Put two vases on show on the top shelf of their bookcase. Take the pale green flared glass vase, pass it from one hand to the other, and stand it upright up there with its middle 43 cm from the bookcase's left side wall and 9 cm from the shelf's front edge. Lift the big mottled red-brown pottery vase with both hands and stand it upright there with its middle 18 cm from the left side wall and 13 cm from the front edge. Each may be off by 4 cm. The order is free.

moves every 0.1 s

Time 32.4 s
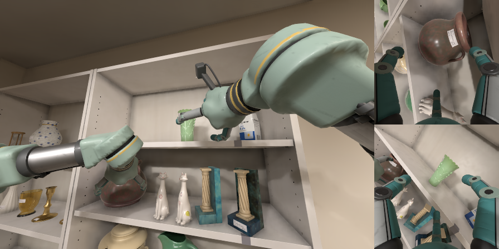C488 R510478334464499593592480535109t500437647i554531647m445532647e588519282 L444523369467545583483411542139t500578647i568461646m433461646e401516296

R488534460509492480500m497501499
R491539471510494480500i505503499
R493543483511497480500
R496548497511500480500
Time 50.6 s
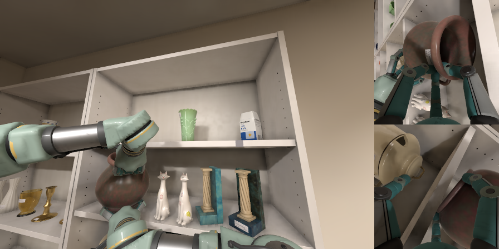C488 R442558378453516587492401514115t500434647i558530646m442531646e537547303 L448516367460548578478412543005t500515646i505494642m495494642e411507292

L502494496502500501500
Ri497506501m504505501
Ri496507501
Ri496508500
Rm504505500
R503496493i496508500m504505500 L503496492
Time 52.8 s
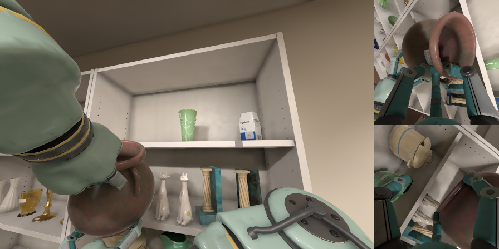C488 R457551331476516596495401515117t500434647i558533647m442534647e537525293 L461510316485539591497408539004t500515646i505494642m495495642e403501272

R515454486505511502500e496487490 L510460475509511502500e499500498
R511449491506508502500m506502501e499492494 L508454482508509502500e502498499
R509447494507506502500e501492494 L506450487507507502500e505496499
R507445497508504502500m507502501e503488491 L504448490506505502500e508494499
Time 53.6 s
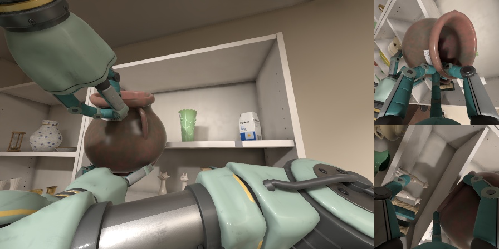C488 R462517329489500599499400500116t500434647i558533646m443533647e537516286 L465478309498530595506405530004t500515645i505493642m495495642e410496269

R502447516507498501500 L502447514503498500500e524489501
R501451524506497501500m507503500 L502450523502496499500e527489501
R500455530505496502500 L503454532501495499500e530489502
R500462536503495502500i493508500 L502460539500493498500e533489503
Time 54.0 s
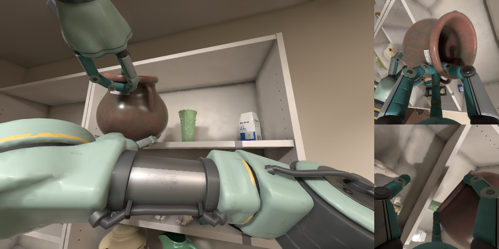C488 R462500338487494599499400494116t500434647i558534647m443533647e538517287 L465461316495530595504405531004t500514645i505494642m495495642e420491268

R499467540502494501500 L502466544500491498500e537490504
R498472542501492501500 L502471546501490497500e541492509
R497476543501491501500 L502475547502488497500i482514485
R498480543500490501500i492508499 L503480547503487497500
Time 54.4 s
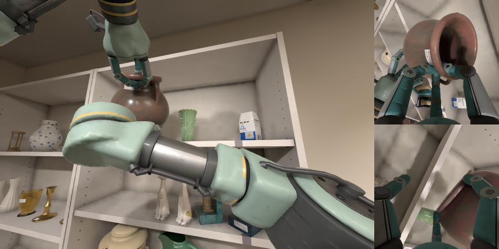C488 R461490353480494598500400494116t500434647i558533647m443533646e538519289 L465451333485533593498406533004t500514645i505494642m495495642e435488269

R498485542498489500500 L504485546503486498500
R499493536497488500500 L506494539503486499500e546503518
R499500529495487500500i492509500 L507502532504487500500e533504516
R498505520495489500500 L505507524504489501500e517506515
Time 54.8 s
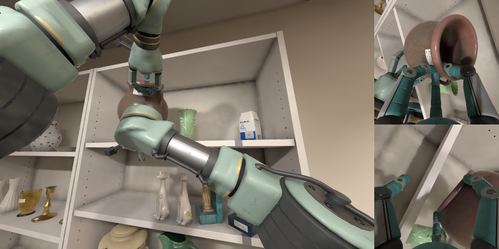C488 R459488367467499595499400498116t500434647i558533646m443533646e537522290 L466449348471533590490406532004t500514645i505494642m495494642e453488273

R498506515495491499500 L502508518503492500500e508506517
R496506509495495499500i491510500 L498507513
R496505506495497500500 L497505509
R498505501 L498505504
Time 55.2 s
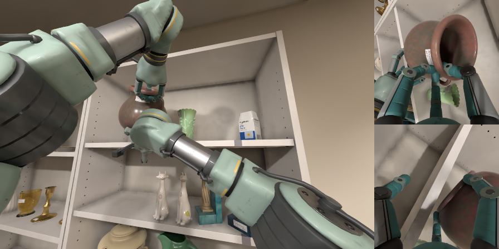C488 R458492373461506592496400505116t500434647i558533647m443533646e535524291 L466453355465533588488406530004t500514645i505494642m495494642e454490278

R500506498 L500505500
R503506497 L502505497
R504506497 L503504496
R504506497500500501500i491510499 L503502496
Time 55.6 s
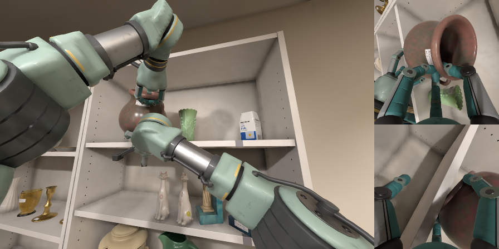C488 R458495374460507592496400506116t500434647i558533647m443534646e537526293 L466455356465533588488406531004t500515645i505494642m495494642e450490279

R502505496 L502500496
hold
Rm507501501
Rm507500501
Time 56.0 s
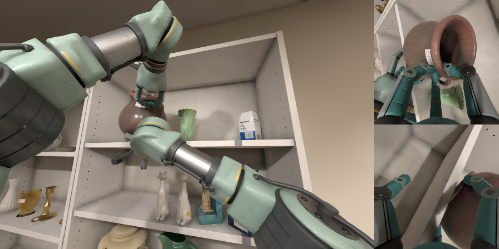C488 R458497374461507592496400506117t500434647i557535646m442535646e537526293 L466456356465533588488406531004t500515645i505493642m495494642e448490279

R501498497 L501496496502500501500
R502498497i491507500m507499501 L502496496
Rm507498501
hold
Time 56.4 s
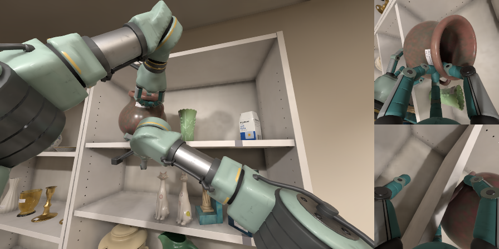C488 R458497374461507592496400506117t500434647i557535646m442535646e538527294 L466456356465533588488406531004t500515645i505493642m495494642e449490279

R503498497499500501500i492506500m507498501 L502497496502499501500
R503499496i492505500m507498501 L501497496502497501500
R503500496498500500500m507498501 L501498496t500483490i484513487m517513487
R503500495i492504500m506498501 L501499497502498500500m516512488
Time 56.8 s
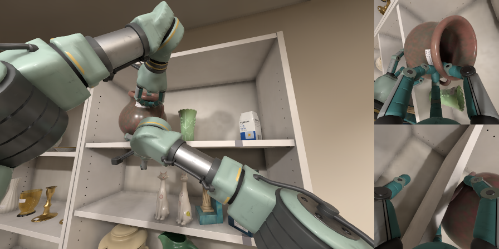C488 R458497373461508592496400506115t500434647i556536646m445534647e538526294 L466457356464534587487406531004t500515645i505494642m495494642e450490279

R503499494i493503500 L501500497t500487493i490510492m511509492
R503499492m502499501 L500501498t500497498i502502500m499502500
R505498488499500501500e508497500 L500502498501500501500t500503501i510497504m490497504
R507498483i497503500m498500500e513496500 L500502499t500506501i512495504m487495504
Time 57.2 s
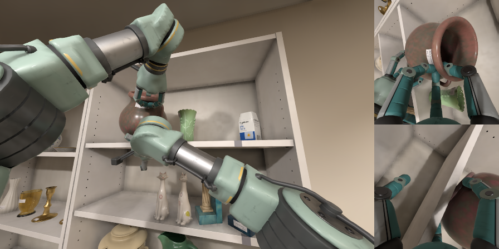C488 R459498372461509592495400508111t500434647i551537647m448532648e539526294 L465457357463533587486406530008t500516646i508494643m492494643e448490280

R510498477m495501499e519495499 L501503500t500507501i510495503m486494504
R513498472i501499500 Lt500505500i506497501m493497501
R514499469i504497500 L501501500t500504499i505498500m496498500
R515499467i506495500 L501500500t500503499i505498500m497498500
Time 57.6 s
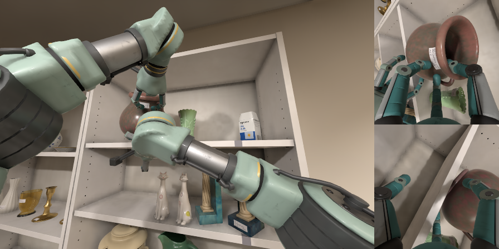C488 R463497364461509592496400508113t500434647i552537647m444533647e546524294 L465458357463533587487405530031t500527647i518489646m480489646e447490280

R517503466i505497500 L500499502499500500500t500503499i505497500m496498500
R520507466500501500500 L499499503t500503499i505497500m495497500
R524515468500503500500i502499500 L499498504t500502499i504497500
R527521470500504500500 L499498504500500500500t500503499i505497500m495497500
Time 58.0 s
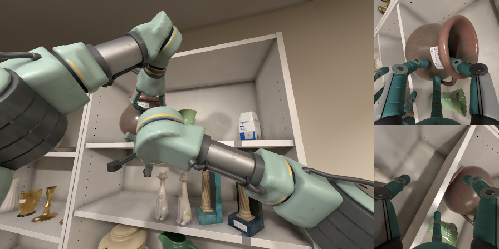C488 R469500353462509592496400508116t500434647i556533647m444535647e556522293 L464458359463534586487406531044t500534647i524486646m475486646e448491281

R529525471500505500500m499498500 L499498504499500499500t500501499
R530526471500505500500 L498498504t500502499i505497500m495497500
R530526471501505500500 L498498504t500500499
R530526470501505500500 L498498504500500500500t500501499i505497500m496497500
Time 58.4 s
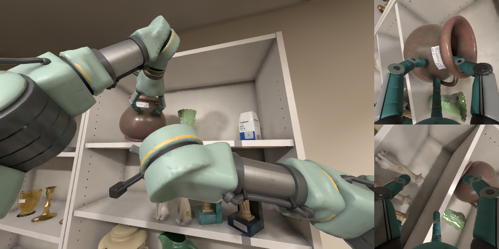C488 R479509343467508594497400507116t500434647i557533647m443533647e566522291 L462458362463535586486406532056t500540646i529483646m470483646e450492283

R530526470501505501500 L498498504m497498500
R530526470500505501500 L498499505t500501499i505498500m496497500
R530526471500505500500 L498499505t500499500
R528525472500505500500 L498499505t500501500i504498500m494497500
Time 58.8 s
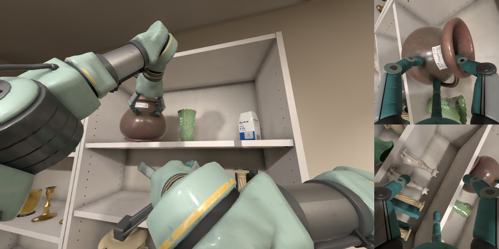C488 R489519334473507596498400506116t500434647i557533647m443533647e574520288 L461458365463536586486407533066t500545646i534480646m467481646e451492284

R523520478500504500500 L498500506t500498500m494496501
R516514484500503500500 L497501506t500500499i505497500m492495500
R508507491500502500500 L497501507502500501500t500498499m492495500
L496502507t500499499i505497500m490494500
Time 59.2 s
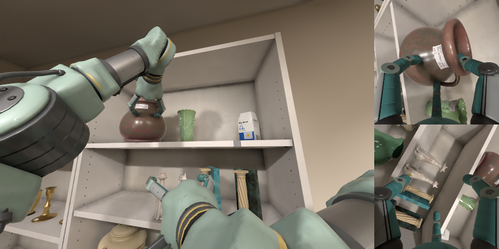C488 R495525328476506597498400506116t500434647i557533647m443533647e577517285 L460458368463536586486407533076t500551646i538478646m462478646e452493286

R500500498 L496502507t500496500m492495501
L496502507t500497500i505497500m491494501
L496501507t500494500
L497501505t500495500i505497500m496495500
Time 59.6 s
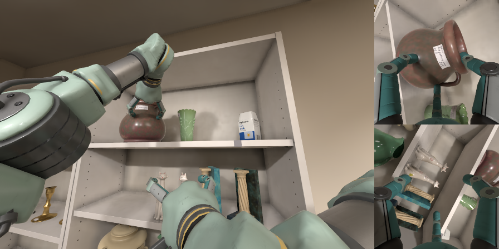C488 R496526328477507597498400506116t500434647i557533647m443533647e577517285 L458459371463535586487406532094t500557646i544475646m450473646e452494288

L497501504m498496500
L497501506502499500500t500496500i504497500m496495500
L496501507
L496502508t500499500i504497500m495496500
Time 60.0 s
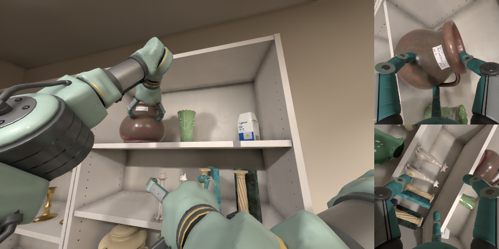C488 R496525328477506597498400506116t500434647i557533647m443533647e577517286 L458459374464534587486406531100t500556646i549472646m447467646e452495290

L495502508501499501500t500501500i503498500
L496502507t500504501i504497501m498500501
L496501507t500505501i504497501
Lt500506500i504496500
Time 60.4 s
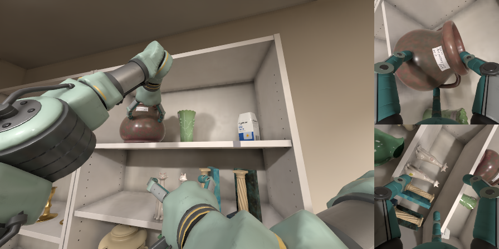C488 R496525329477506597498400506116t500434647i557533647m443533647e577517286 L457459375463533587487406530110t500560647i555469647m442466646e452495291

R499499499 L497501504t500505500i504496500m499499501
Lt500506500i505496500m498499501
Lt500505500m498498501
Li501500499m499498500
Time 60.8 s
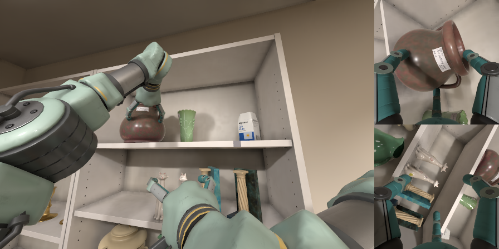C488 R496525328477506597498400506116t500434647i557533647m443533647e577517286 L457459376463533587487406530121t500567647i560465647m439465647e452496291

hold
Li499501500m502500500
hold
L499500499501500500500m503501500
hold
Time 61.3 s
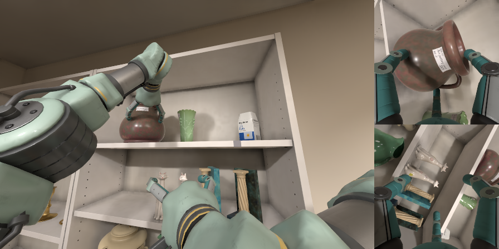C488 R496525328477506597498400506116t500434647i557533647m443533647e577517285 L457460376463533587487406530122t500568647i560466647m439465646e452496291

Lm503501500
hold
Li499500500m504501501
Li498500500
Lm504501501
R499499499 Lm504501501
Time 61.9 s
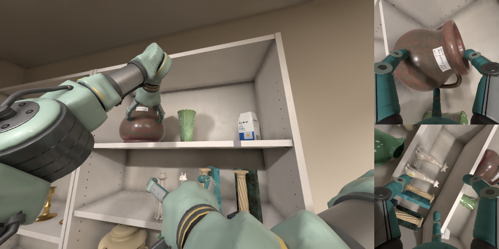C488 R496525328477506597498400506116t500434647i557533647m443533647e577517285 L457460376463533587487405530121t500568647i559466646m440466646e451496291

hold
Lm504501501
Lm505501501
R500499498
hold
L499499499501500501500
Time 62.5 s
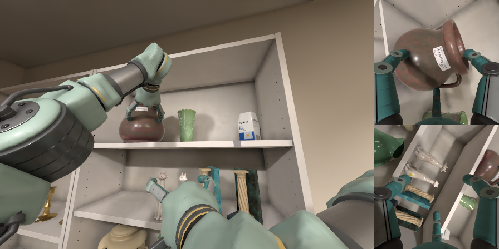C488 R496526328477506597498400506116t500434647i557533647m443533647e577517285 L457460376463533587487405530120t500568647i559466646m441466647e451496291

L498499501502499501500
L496499503503499502500m503501501e496501502
L495500506504499502500e493502503
L492500510505499502500t500501500i499500501e489503505
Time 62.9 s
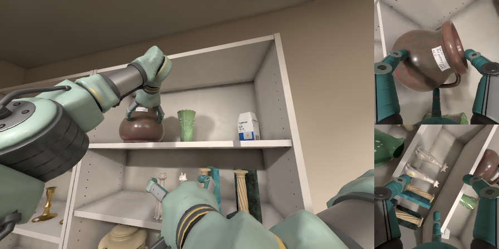C488 R496525328477506597498400506116t500434647i557533647m443533647e577517286 L456459378462529588488404526121t500568647i560465646m441465647e449495292

L491501513506498503500i499501501m503502501
L489501516507498503500
L488502518507498503500m504504501
L487503519507498503500
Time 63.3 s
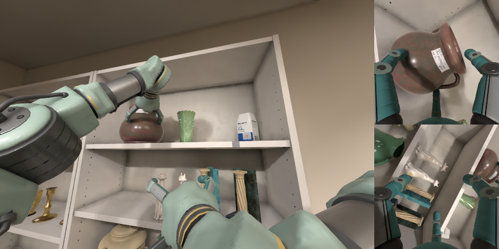C488 R496525329477506597498400506116t500434647i557533647m443533647e577517287 L454459382460522589491402520127t500569647i562464646m437463646e444497294

L487503519508498504500e487505507
L487503518507498504500i495503502m507505502e488504505
L487502517506498503500m508505502e491504505
L488502515t500501500i494503502m509504503e496504506
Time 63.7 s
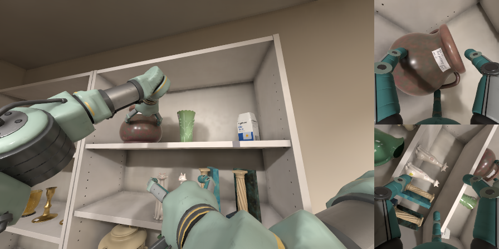C488 R496526329477506597498400506116t500434647i557533647m443533647e577517286 L452459387458514590494401513128t500569647i564465646m435465645e441498295

L489501513503499501500i493502502m511504503e499504507
L490501510m512504503
Li492502502m513504503
Li491502502m513504503
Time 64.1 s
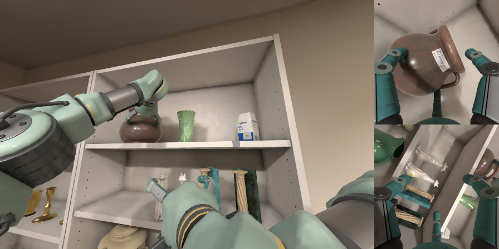C488 R496526329477506597498400506116t500434647i557533647m443533647e577517286 L451459389458513590494401511128t500570647i564465646m436465646e440498296

Lm514504503
Li490502502m514504503
Lm515503502
Li489501501m515503502
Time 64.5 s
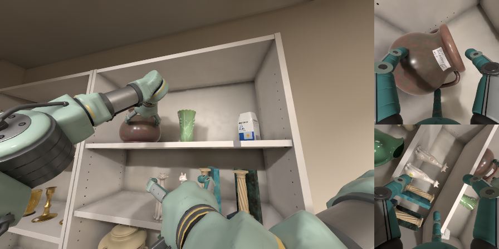C488 R496526328477506597498400506116t500434647i557533647m443533647e577517285 L450460389458513590494401511126t500570647i563466647m437466646e440498295

Li489500501m516502502
Li489500501
Li491500501
Lm511500501
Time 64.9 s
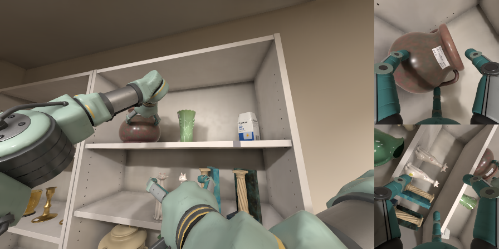C488 R496526328477506597498400506116t500434647i557533647m443533647e577517286 L450459389458512590494401511120t500570647i558465647m442468647e440498296

Li494501501m510499501
Lm509498501
Li496501501m508498501
Lm506497501
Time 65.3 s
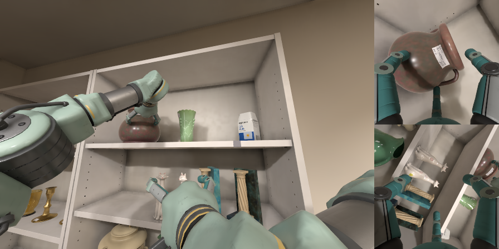C488 R496526328477506597498400506116t500434647i557533647m443533647e577517285 L450460389458512590494401511118t500570647i557465647m444468648e440498295

Li497501500
L497500500500499501500i498501500m504496500
Li500501500m502495499
Li501500500m501495499
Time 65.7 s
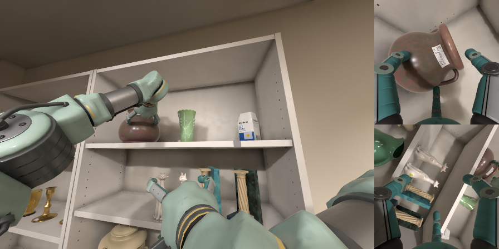C488 R496526328477506597498400506116t500434647i557533647m443533647e577517285 L450460389457512590494401511117t500570647i556466647m444467647e440499295

Li503499500m500495500
Li504499500m500496500
Lm499496500
Lm499497499
Lm498498499
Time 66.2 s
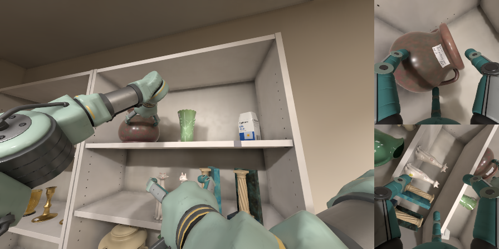C488 R496526328477506597498400506116t500434647i557533647m443533647e577517285 L450460389457512590495401511122t500570647i560465647m442463647e441499295

Lm498498499
Lm498499500
L502499495i501500500m498500500
L505499490t500501500m498501500
L508498481i502499499m498501500
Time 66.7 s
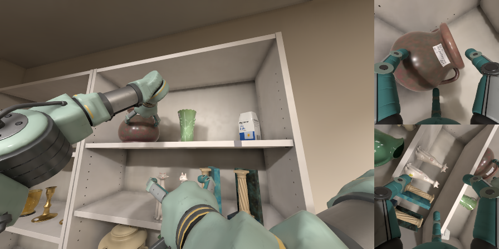C488 R496526328477507597498400506116t500434647i557533647m443533647e577517285 L450460388457512589495401511125t500570647i560465647m440463647e440498295

L512497472m499501500
L513496462500502500500t500503500i503498500m497500500
L512497455500504500500t500501500i501500500m499501500
L508498450500506500500t500505500i504498500m496498500
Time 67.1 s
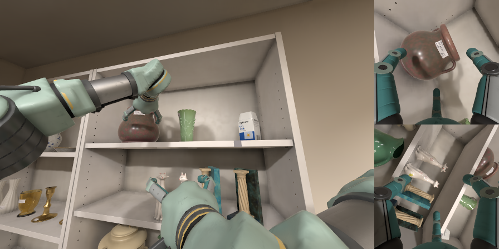C488 R496526328477506597498400506116t500434647i557533647m443533647e577517285 L454459375460511591495401510129t500573647i563464647m437464647e435495288

L504498447500508500500t500502500i501500500m499499500
L501498446500509500500t500505500i505497500m495497500
L500498445499509499500t500502500i502499500m498499500
L501498453499508499500t500504500i503498500m496498500
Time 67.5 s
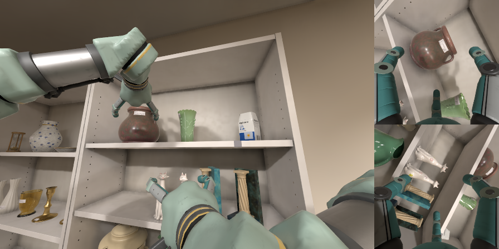C488 R496526328477506597498400506116t500434647i557533647m443533647e578517285 L455459357469511594496401511140t500578647i568461647m433461646e423493277

L502498464499506500500m498499500
L502499478
hold
hold
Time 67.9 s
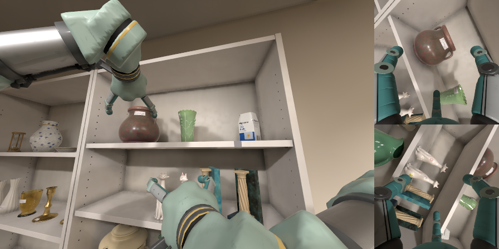C488 R496526328477506597498400506116t500434647i557533647m443533647e578517286 L455459350473512596497401512142t500580647i569460646m431460646e419493272

hold
hold
hold
hold
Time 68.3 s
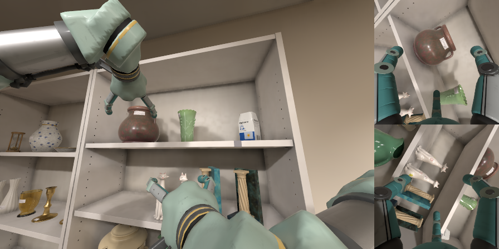C488 R496526328477507597498400506116t500434647i557533647m443533647e578517285 L455459350473512596497401512142t500580647i569460647m431460646e419493272

hold
L501499497
L501499497
hold
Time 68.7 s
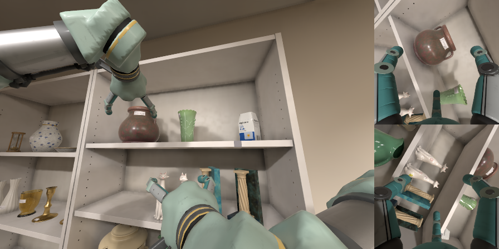C488 R496526328477506597498400506116t500434647i557533647m443533647e578517285 L455459350473512596497401512142t500580647i569460647m431460646e419493272

hold
hold
hold
hold
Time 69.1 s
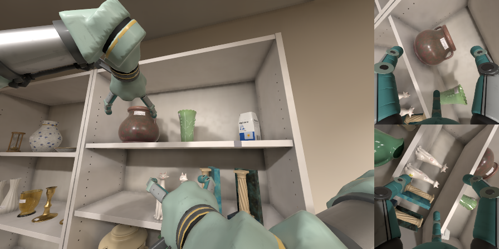C488 R496526328477507597498400506116t500434647i557533647m443533647e578517285 L455459350473512596497401512142t500580647i569460647m431460646e418493272

done
